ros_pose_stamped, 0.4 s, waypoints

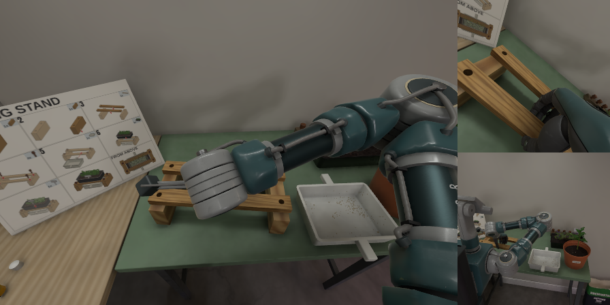R 380 13 94, -1 -2 -100, 100 -4 -1, 33, tips 15 23 124, 21 72 125, 4 71 125, -13 69 121, -27 69 109. Base. Head -3 43. Camera 136 -6 476, 73 -4 -68, -5 -100 0
pose: {position: {x: 0.3801, y: 0.0127, z: 0.0940}, orientation: {x: 0.720, y: 0.694, z: -0.012, w: 0.005}}
gripper: {position: 0.0330}
thumb: {thumb_x: 0.0151, thumb_y: 0.0232, thumb_z: 0.1245}
index: {index_x: 0.0208, index_y: 0.0716, index_z: 0.1252}
middle: {middle_x: 0.0043, middle_y: 0.0708, middle_z: 0.1247}
ring: {ring_x: -0.0128, ring_y: 0.0692, ring_z: 0.1213}
little: {little_x: -0.0274, little_y: 0.0694, little_z: 0.1089}
base: {forward: 0.0000, left: 0.0000, turn_left: 0.000}
head: {pan: -0.050, tilt: 0.749}

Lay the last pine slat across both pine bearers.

pose: {position: {x: 0.3802, y: 0.0121, z: 0.0916}, orientation: {x: 0.720, y: 0.694, z: -0.009, w: 0.003}}
gripper: {position: 0.0182}
thumb: {thumb_x: 0.0153, thumb_y: 0.0425, thumb_z: 0.1194}
index: {index_x: 0.0205, index_y: 0.0608, index_z: 0.1230}
middle: {middle_x: 0.0046, middle_y: 0.0662, middle_z: 0.1235}
ring: {ring_x: -0.0119, ring_y: 0.0659, ring_z: 0.1210}
little: {little_x: -0.0273, little_y: 0.0693, little_z: 0.1089}
base: {forward: -0.0002, left: -0.0002, turn_left: 0.000}
head: {pan: -0.048, tilt: 0.749}
